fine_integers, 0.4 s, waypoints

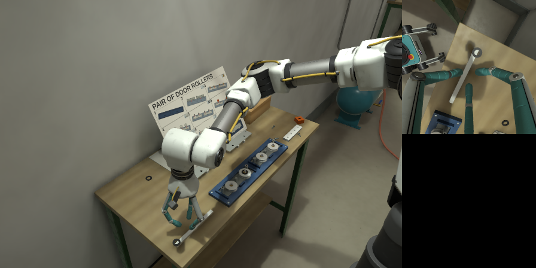R 547 -112 56, -1 0 -100, 71 -70 0, 29, tips 0 -21 199, 18 10 199, -18 10 199. Base. Camera 480 452 801, 3 -80 -60, -100 -3 -1
54736,-11205,5555,-28967,-12152,112,2851,0,-2076,19929,1820,1036,19940,-1756,1013,19896,0,0,0

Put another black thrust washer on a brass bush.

57683,-7429,3905,-28026,-14242,-5,2833,0,-2082,19926,1849,1081,19934,-1761,1025,19891,-12,-4,-5
